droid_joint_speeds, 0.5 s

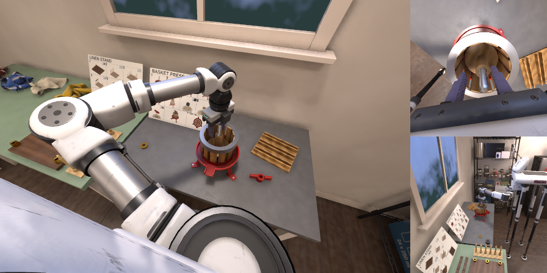R joints -78 104 85 120 75 87 78, 639 115 244, 0 0 -100, 87 -50 0, 50. Torso joints 686. Base. Camera 242 25 693, 60 21 -77, 33 -94 0

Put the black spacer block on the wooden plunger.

[-0.45, -0.08, 0.03, -0.12, 0.07, 0.05, 0.38, 0.27, 0.000, 0.000, 0.000, 0.000]
